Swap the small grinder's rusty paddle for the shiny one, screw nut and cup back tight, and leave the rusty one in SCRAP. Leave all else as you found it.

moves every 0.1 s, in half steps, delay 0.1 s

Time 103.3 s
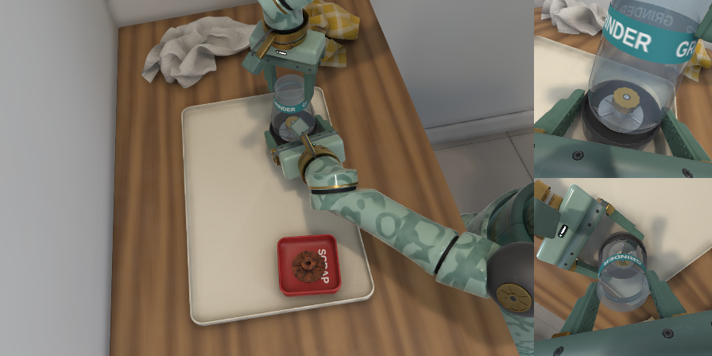C558 R499660395499600501407499536057e557621437 L499685397472537588595500530093e570651304

R502502500500498500500
hold
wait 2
R500502498
R500506498
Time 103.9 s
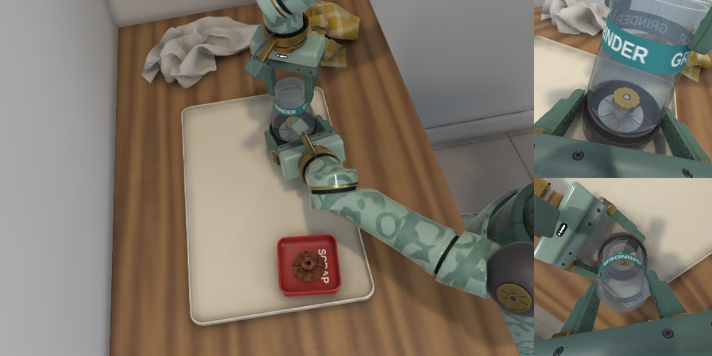C558 R499661395499600501406499535057e557621436 L499685397472537588595500530093e570651304

R502508498
R502508500
R502508500
R500508500
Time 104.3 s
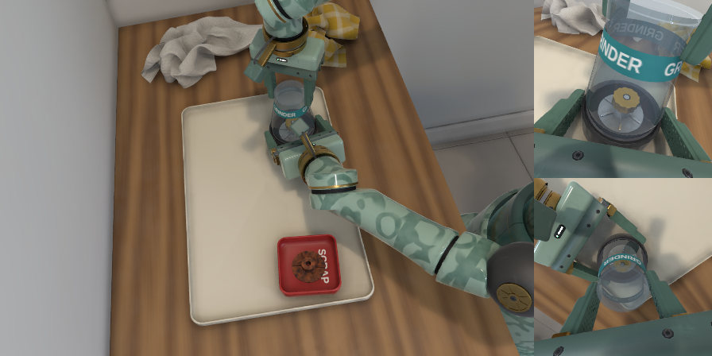C558 R498663395499600501406499535057e557622436 L499685397472537588595500530093e570651304

R500510500
R502508500
R502504500
R502498500
